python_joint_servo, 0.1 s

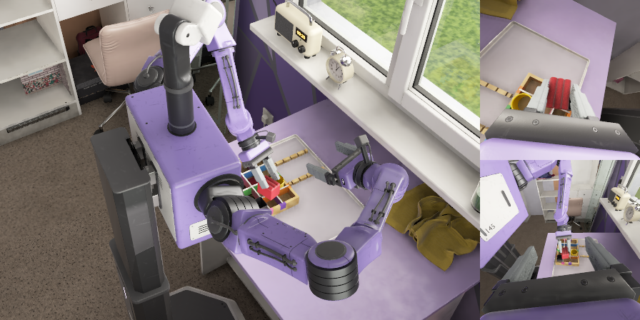R joints 155 66 23 120 20 -72 98, 382 -138 1185, -20 91 -37, 96 26 11, 94. L joints 115 38 20 132 -46 17 124, 352 81 885, 20 -66 -72, -93 -36 7, 43. Torso joints 818. Base. Camera -276 -964 2276, 31 61 -73, 90 -44 1
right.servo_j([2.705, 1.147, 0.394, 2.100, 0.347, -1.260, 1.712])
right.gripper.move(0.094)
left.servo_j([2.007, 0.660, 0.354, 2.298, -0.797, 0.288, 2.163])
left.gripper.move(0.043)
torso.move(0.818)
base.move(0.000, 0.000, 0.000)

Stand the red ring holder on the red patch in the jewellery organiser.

right.servo_j([2.704, 1.146, 0.393, 2.099, 0.347, -1.261, 1.712])
left.servo_j([1.873, 1.132, 0.524, 2.196, -0.839, -0.289, 2.092])
left.gripper.move(0.033)
